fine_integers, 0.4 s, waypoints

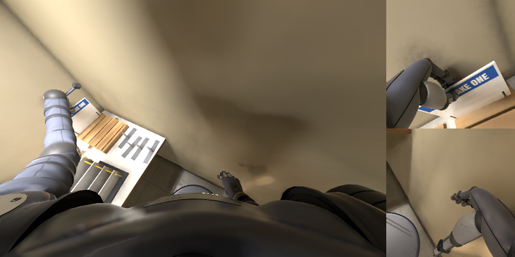R 174 -142 899, -6 11 -99, 100 8 -5, 96, tips 15 -12 123, 21 106 124, 4 106 125, -13 107 122, -28 104 102. L 586 689 996, 7 13 -99, -45 -88 -15, 0, tips 15 -38 124, 24 -52 125, 6 -53 123, -10 -41 57, -22 -41 52. Base. Camera 117 0 1585, 50 -1 -87, -2 -100 0
17440,-14176,89881,-20564,-22140,-695,9600,1493,-1205,12306,2112,10568,12423,394,10635,12531,-1255,10671,12162,-2815,10438,10222,58616,68901,99614,-29123,6941,-508,0,1459,-3782,12407,2387,-5159,12480,586,-5256,12349,-982,-4093,5720,-2157,-4068,5208,0,0,0

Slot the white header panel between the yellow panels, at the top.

17399,-14208,89883,-20564,-22140,-704,9600,1492,-1200,12307,2112,10562,12425,393,10631,12533,-1256,10666,12164,-2816,10434,10224,52214,66517,103930,-30021,6924,-185,0,1691,-5794,11581,2188,-4461,12182,541,-4584,12007,-1076,-4256,5573,-2121,-4072,5205,-4,2,-5
